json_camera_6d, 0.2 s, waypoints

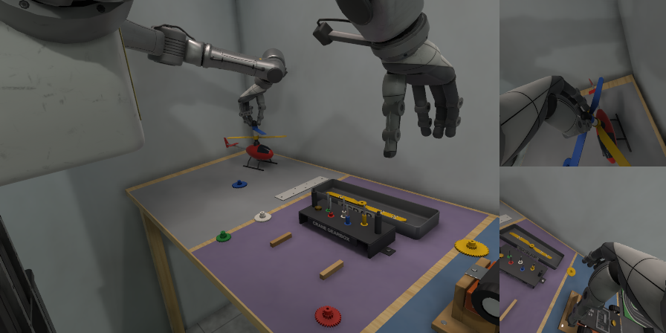R 243 -44 478, 12 93 34, 83 -28 49, 104, tips 9 -10 133, 25 112 135, 7 113 135, -11 113 131. L 18 -169 1186, 12 93 34, 85 8 -52, 17, tips 16 -34 134, 26 -67 135, 7 -66 136, -11 -44 71. Base. Camera 424, -12 -93 -34
{"right": {"position": [0.243, -0.044, 0.478], "rotation": [-0.551, -0.223, 0.804, 0.826, -0.281, 0.489], "gripper": 0.104, "thumb": [0.009, -0.010, 0.133], "index": [0.025, 0.112, 0.135], "middle": [0.007, 0.113, 0.135], "ring": [-0.011, 0.113, 0.131]}, "left": {"position": [0.018, -0.169, 1.186], "rotation": [0.512, -0.351, 0.784, 0.851, 0.083, -0.519], "gripper": 0.017, "thumb": [0.016, -0.034, 0.134], "index": [0.026, -0.067, 0.135], "middle": [0.007, -0.066, 0.136], "ring": [-0.011, -0.044, 0.071]}, "base": [0.000, 0.000, 0.000]}

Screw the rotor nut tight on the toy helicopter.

{"right": {"position": [0.243, -0.044, 0.478], "rotation": [-0.551, -0.223, 0.804, 0.826, -0.282, 0.488], "gripper": 0.104, "thumb": [0.009, -0.010, 0.133], "index": [0.025, 0.112, 0.135], "middle": [0.007, 0.113, 0.135], "ring": [-0.011, 0.113, 0.131]}, "left": {"position": [0.017, -0.168, 1.187], "rotation": [0.517, -0.352, 0.780, 0.847, 0.081, -0.525], "gripper": 0.010, "thumb": [0.016, -0.036, 0.134], "index": [0.026, -0.063, 0.135], "middle": [0.007, -0.060, 0.135], "ring": [-0.011, -0.044, 0.071]}, "base": [0.000, 0.000, 0.000]}
